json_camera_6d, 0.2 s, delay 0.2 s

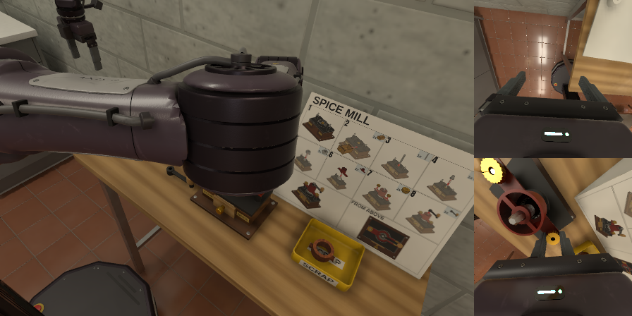R 57 66 674, -7 72 69, 94 -19 29, 26. L -477 -311 879, -7 72 69, 80 45 -39, 110. Base. Camera 625, 7 -72 -69
{"right": {"position": [0.057, 0.066, 0.674], "rotation": [-0.342, -0.667, 0.662, 0.937, -0.190, 0.292], "gripper": 0.026}, "left": {"position": [-0.477, -0.311, 0.879], "rotation": [0.594, -0.524, 0.610, 0.802, 0.449, -0.394], "gripper": 0.110}, "base": [0.000, 0.000, 0.000]}

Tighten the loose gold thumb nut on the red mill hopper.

{"right": {"position": [0.057, 0.067, 0.674], "rotation": [0.198, -0.668, 0.718, 0.978, 0.184, -0.098], "gripper": 0.016}, "left": {"position": [-0.477, -0.311, 0.879], "rotation": [0.594, -0.525, 0.610, 0.802, 0.448, -0.395], "gripper": 0.110}, "base": [0.000, 0.000, 0.000]}
